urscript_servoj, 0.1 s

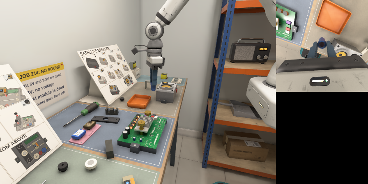R joints -4 35 106 1 39 -26, 581 35 130, 0 1 -100, 49 -87 0, 27. Torso joints 592. Base. Camera 397 748 357, 32 -88 -35, -94 -34 -1
servoj([-0.0638, 0.6116, 1.8535, 0.0102, 0.6733, -0.4512])
rq_move(193)
set_torso([0.592])
set_base([0.000, 0.000, 0.0000])

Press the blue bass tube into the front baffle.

servoj([0.0404, 0.5777, 1.9194, 0.0116, 0.6416, -0.5655])
rq_move(222)
set_base([0.000, 0.000, 0.0001])
